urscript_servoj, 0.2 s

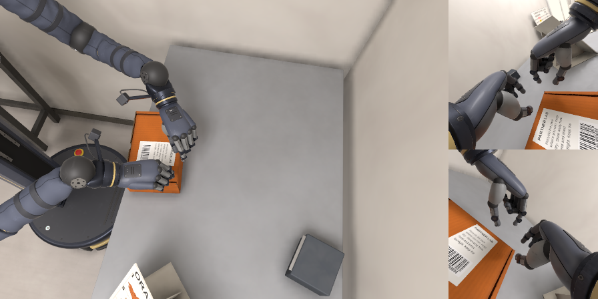R joints 11 16 -33 110 -1 -54 23, 543 -62 933, 36 11 -93, 88 29 38, 15, tips 14 26 124, 15 69 126, 6 43 74, -10 40 66, -21 39 59. L joints 22 16 -27 92 55 -48 -24, 571 12 941, 18 -42 -89, -65 63 -43, 21, tips 15 -21 125, 15 -69 126, 6 -44 74, -10 -40 66, -22 -39 60. Torso joints 799. Base. Camera 737 -309 1732, -5 41 -91, 98 18 2
servoj([0.1909, 0.2861, -0.5712, 1.9243, -0.0096, -0.9440, 0.4060]) # right
rq_move(214) # right
set_thumb([0.014, 0.026, 0.124]) # right
set_index([0.015, 0.069, 0.126]) # right
set_middle([0.006, 0.043, 0.074]) # right
set_ring([-0.010, 0.040, 0.066]) # right
set_little([-0.021, 0.039, 0.059]) # right
servoj([0.3797, 0.2720, -0.4763, 1.6114, 0.9516, -0.8435, -0.4116]) # left
rq_move(200) # left
set_thumb([0.015, -0.021, 0.125]) # left
set_index([0.015, -0.069, 0.126]) # left
set_middle([0.006, -0.044, 0.074]) # left
set_ring([-0.010, -0.040, 0.066]) # left
set_little([-0.022, -0.039, 0.060]) # left
set_torso([0.799])
set_base([0.000, 0.000, 0.0000])

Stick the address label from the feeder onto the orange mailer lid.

servoj([0.1759, 0.3613, -0.5593, 2.0468, 0.0875, -1.0352, 0.3775]) # right
rq_move(212) # right
set_thumb([0.014, 0.025, 0.124]) # right
set_middle([0.006, 0.044, 0.074]) # right
set_ring([-0.010, 0.040, 0.065]) # right
servoj([0.3098, 0.3139, -0.4479, 1.8001, 0.7186, -0.9336, -0.2007]) # left
rq_move(209) # left
set_thumb([0.015, -0.024, 0.124]) # left
set_index([0.014, -0.069, 0.126]) # left
set_middle([0.006, -0.044, 0.075]) # left
set_ring([-0.010, -0.040, 0.067]) # left
set_base([0.000, 0.000, 0.0001])
